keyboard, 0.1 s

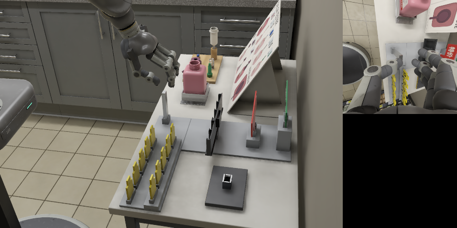R -86 664 1158, 36 93 2, 90 -34 -25, 24, tips 0 -4 172, 30 55 178, 0 42 178, -30 55 178. Base. Camera 835, -3 57 82, 100 6 0

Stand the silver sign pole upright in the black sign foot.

> a2 f9 s1 x1
